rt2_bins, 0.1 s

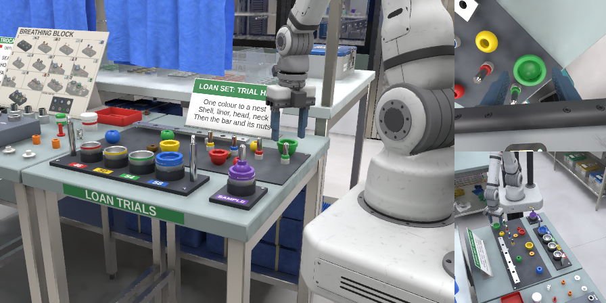R 393 -169 54, 1 0 -100, -51 -86 0, 63. Camera -105 752 359, 57 -76 -32, -80 -60 2

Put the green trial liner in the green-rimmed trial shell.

0 128 128 126 128 128 128 109
